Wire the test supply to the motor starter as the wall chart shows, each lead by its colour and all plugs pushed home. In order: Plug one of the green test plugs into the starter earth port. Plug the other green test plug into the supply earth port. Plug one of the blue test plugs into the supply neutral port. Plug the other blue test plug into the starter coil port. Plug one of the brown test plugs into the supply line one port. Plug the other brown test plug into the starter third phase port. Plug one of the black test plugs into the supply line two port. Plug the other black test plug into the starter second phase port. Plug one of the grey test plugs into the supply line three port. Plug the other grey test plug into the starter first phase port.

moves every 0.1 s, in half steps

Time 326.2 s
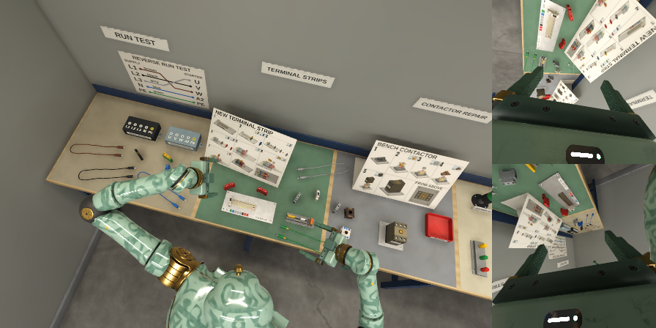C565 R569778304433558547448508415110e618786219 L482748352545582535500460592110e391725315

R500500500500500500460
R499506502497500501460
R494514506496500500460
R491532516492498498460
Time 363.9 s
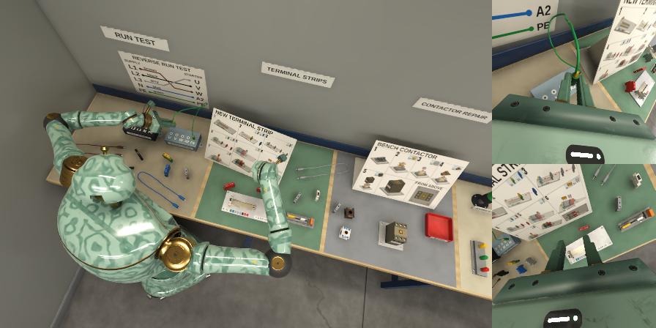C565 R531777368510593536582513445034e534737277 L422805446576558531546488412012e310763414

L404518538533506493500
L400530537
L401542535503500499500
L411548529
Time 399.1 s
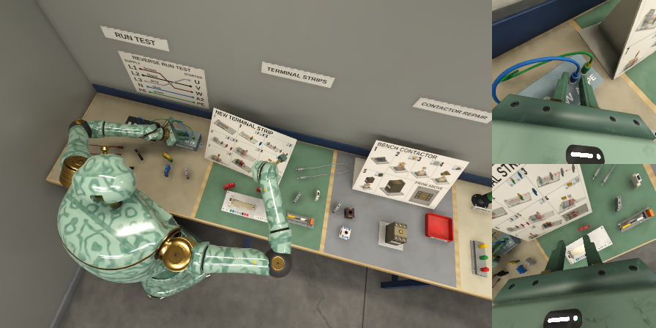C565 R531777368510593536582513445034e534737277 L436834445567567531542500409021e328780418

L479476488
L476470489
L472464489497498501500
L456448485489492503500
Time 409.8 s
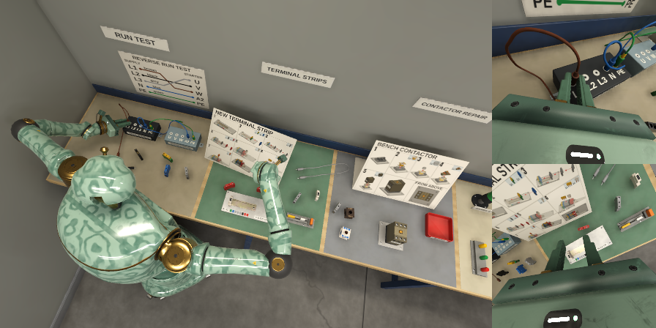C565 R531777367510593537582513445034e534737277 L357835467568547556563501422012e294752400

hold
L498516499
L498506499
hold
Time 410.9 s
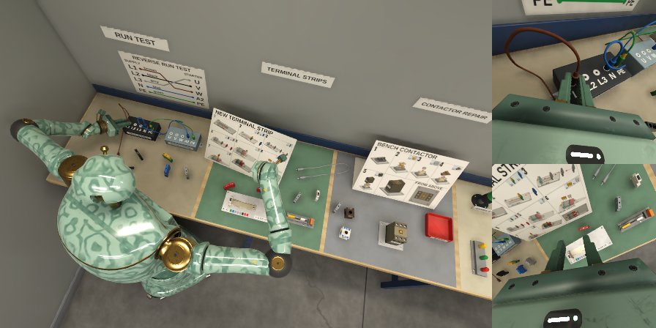C565 R531777368510593536582513445034e534737277 L357836467568549555563500422012e294752399

L500500500500500500510
L500500500500500500509
hold
hold
L498498499
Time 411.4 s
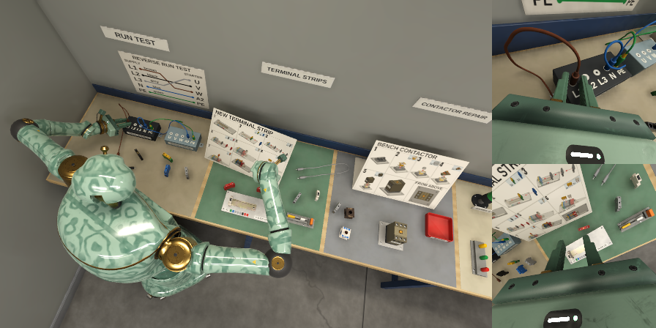C565 R531777368510593536582513445034e534737277 L357836467568549555563500422021e294752400

L494496494
L488492489497500501500
L482486483
L480478482
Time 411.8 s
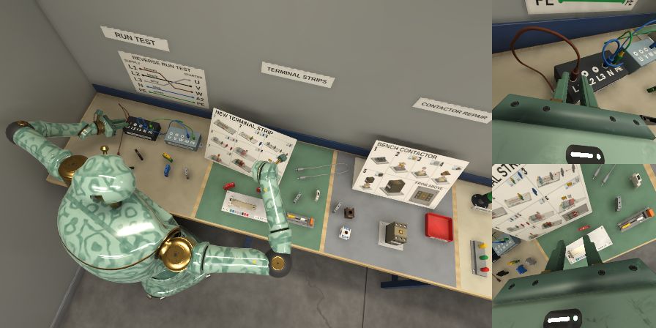C565 R531777368510593536582513445034e534737277 L354834465567550555563500423021e291750396

L485472485
L485460485497496501500
L479440475488484500500
L470426463477472501513
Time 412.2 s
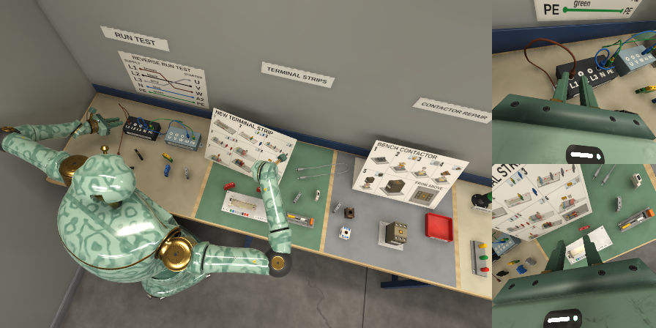C565 R531777368510593536582513445034e534737277 L350825461564552556567497426021e286746386

L463424455468460505500
L461434447458456509500
L466450438451456514500
L476472435444462519500e517420486
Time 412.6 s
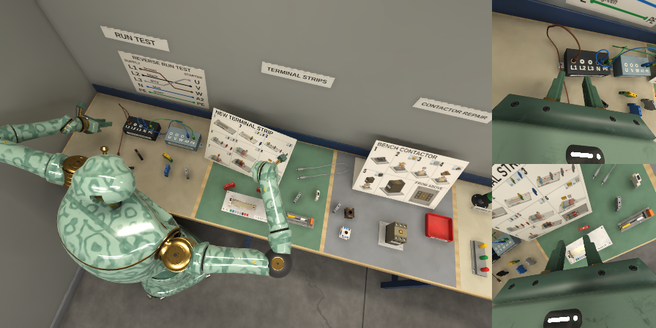C565 R531777368510593536582513445034e533737277 L341810447538576552589484458034e283728372

L490494435439468519500e521444516
L501516439435474519500e522472546
L506530447434478516500e518504562
L511540451432480515500
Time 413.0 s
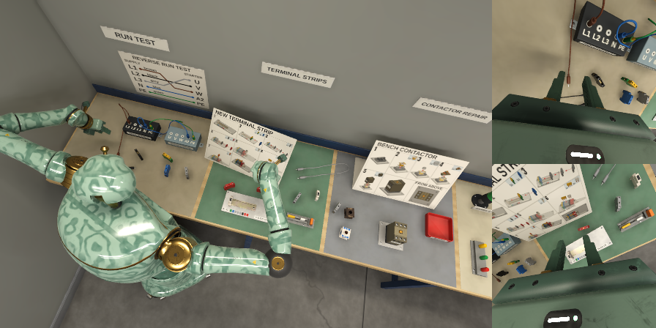C565 R531777368510593536582513445034e534737277 L341814435519597516597483484034e288721379

L512550457432482515500
L513560459434482516500
L510568465436480517500
L509574471441480516500
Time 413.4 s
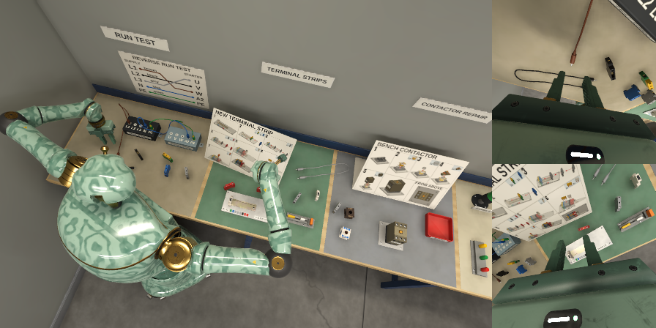C565 R531777368510593536582513445034e534737277 L344827427508595469600493505034e293736397

L506576476453486511500
L502570483468490508500
L500556491484494505500
L498540495
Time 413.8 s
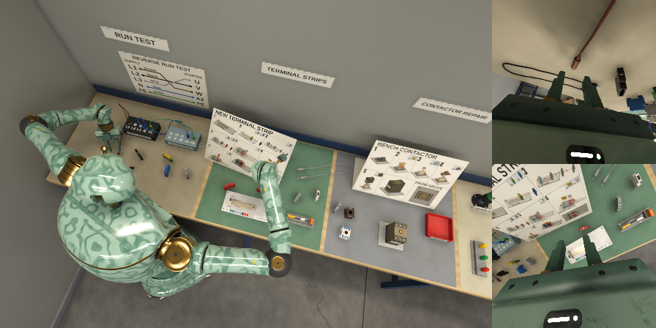C565 R531777368510593536582513445034e534737277 L344841424507587450599499512034e299754405

L499526497
L500514500
hold
L500500500499500502500
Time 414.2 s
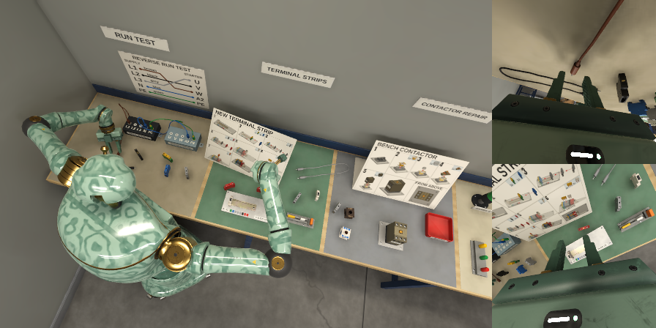C565 R531777368510593536582513445034e534737277 L344844424506587451599500512034e299757406

hold
hold
L500502500501502498500
L499506497501508498500
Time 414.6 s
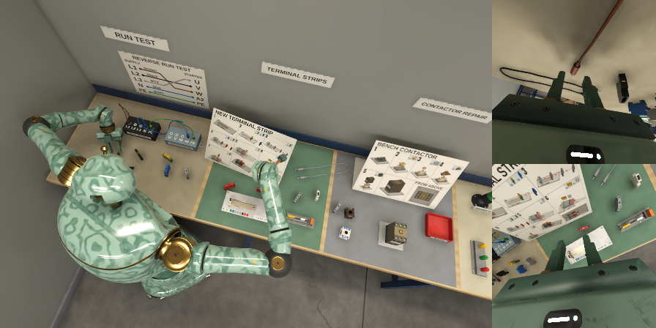C565 R531777368510593536582513445034e534737277 L344844424506587451599499511034e300757406

L500508496500510500500
L503508495500512500500
L502510496500512500500
L499510497
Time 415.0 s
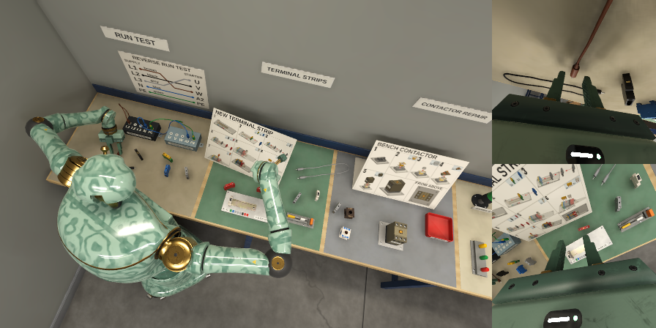C565 R531777368510593536582513445034e534737277 L345846423502587450600500503034e301759407

L499510497
L498510499
L500512500
L500512500
